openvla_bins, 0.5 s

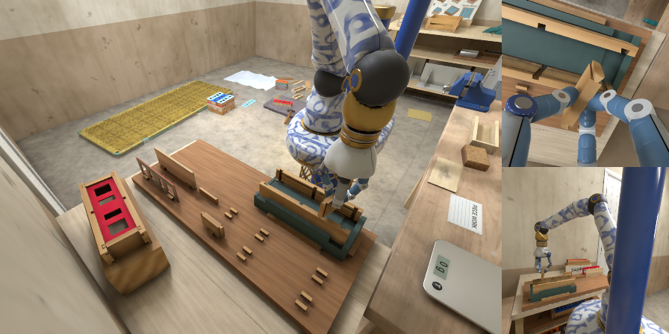R 181 66 497, 0 76 65, 58 53 -62, 5, tips 0 -16 146, 5 6 143, -5 6 144. Base. Camera 544, -1 -76 -65

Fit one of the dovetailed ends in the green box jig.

158 134 123 127 96 99 31 128 128 128 128 128 128 128 128 128 128 128 128
